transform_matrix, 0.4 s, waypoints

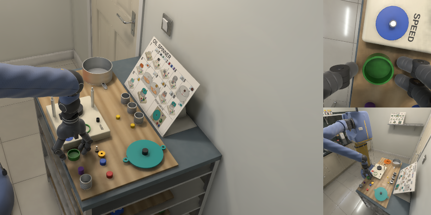R 700 -356 40, 0 -1 -100, 89 46 -1, 59, tips 0 -41 177, 15 40 178, -15 40 178. Base. Camera 807 -1327 1141, 17 74 -65, 98 -14 11
matrix: -0.462 0.887 -0.004 0.700 0.887 0.462 -0.006 -0.356 -0.004 -0.007 -1.000 0.040; gripper: 0.059; thumb: 0.000 -0.041 0.177; index: 0.015 0.040 0.178; middle: -0.015 0.040 0.178
base: 0.000 0.000 0.000

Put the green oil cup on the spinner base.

matrix: -0.462 0.887 -0.004 0.699 0.887 0.462 -0.006 -0.356 -0.003 -0.007 -1.000 0.040; gripper: 0.044; thumb: 0.000 -0.033 0.177; index: 0.015 0.032 0.178; middle: -0.015 0.032 0.178
base: 0.000 0.001 0.000
